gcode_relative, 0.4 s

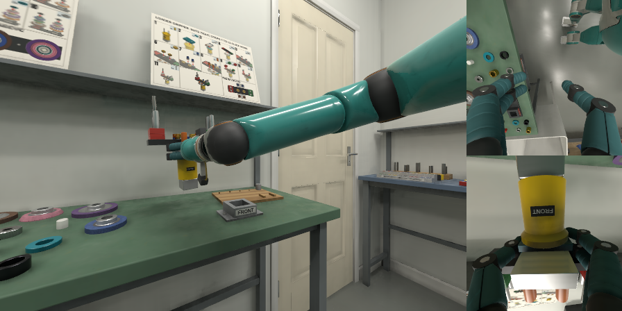R 663 -41 172, 97 26 -4, -26 96 -7, 58, tips 0 -38 146, 12 39 147, -12 36 146. L 318 207 235, 1 -1 -100, -100 3 -1, 56, tips 0 37 146, 12 -36 147, -12 -36 147. Base. Head -18 0. Camera 187 -28 163, 95 -31 0, -31 -95 0

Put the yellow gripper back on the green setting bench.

T1 G91 G1 X3.5 Y9.7 Z-35.0 A3.1 B1.1 C-0.1 S43.4
T1 M100 (thumb) 0.0 1.1 -0.1
T1 M100 (index) 0.0 1.2 0.8
T1 M100 (middle) 0.0 1.3 0.4
T2 G91 G1 X0.0 Y0.0 Z0.0 A0.0 B0.0 C0.0 S56.4
